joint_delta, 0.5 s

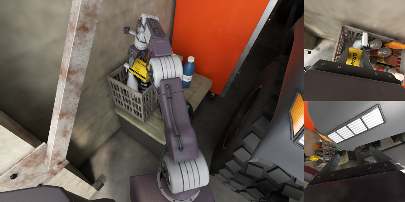R joints -16 -15 107 37 63 154, 330 39 895, 26 64 -72, 59 -70 -40, 110. L joints 94 50 39 -16 70 -135, -45 768 741, -28 35 -90, 70 71 6, 39. Torso joints 308. Camera -49 79 1216, 10 64 -76, 99 -15 0

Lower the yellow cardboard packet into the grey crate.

L502488635490385535495
